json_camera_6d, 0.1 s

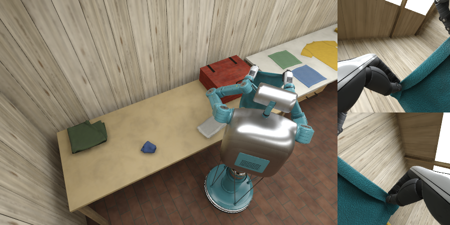R 823 -271 1469, 23 -35 91, 10 -92 -38, 0, tips 13 36 126, 17 52 126, 5 52 126. L 637 -317 1519, 41 -30 86, -20 89 41, 0, tips 14 -35 125, 18 -49 125, 4 -49 127. Base. Camera 2299, -4 -62 -78
{"right": {"position": [0.823, -0.271, 1.469], "rotation": [-0.967, -0.178, 0.180, 0.100, -0.921, -0.376], "gripper": 0.000, "thumb": [0.013, 0.036, 0.126], "index": [0.017, 0.052, 0.126], "middle": [0.005, 0.052, 0.126]}, "left": {"position": [0.637, -0.317, 1.519], "rotation": [0.891, 0.339, -0.302, -0.200, 0.890, 0.410], "gripper": 0.000, "thumb": [0.014, -0.035, 0.125], "index": [0.018, -0.049, 0.125], "middle": [0.004, -0.049, 0.127]}, "base": [0.000, 0.000, 0.000]}

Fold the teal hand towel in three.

{"right": {"position": [0.822, -0.280, 1.460], "rotation": [-0.970, -0.172, 0.174, 0.090, -0.912, -0.400], "gripper": 0.000, "thumb": [0.017, 0.062, 0.116], "index": [0.019, 0.036, 0.120], "middle": [0.005, 0.044, 0.122]}, "left": {"position": [0.636, -0.325, 1.508], "rotation": [0.899, 0.326, -0.293, -0.179, 0.883, 0.434], "gripper": 0.000, "thumb": [0.017, -0.058, 0.117], "index": [0.019, -0.037, 0.120], "middle": [0.005, -0.040, 0.122]}, "base": [0.000, 0.000, 0.000]}
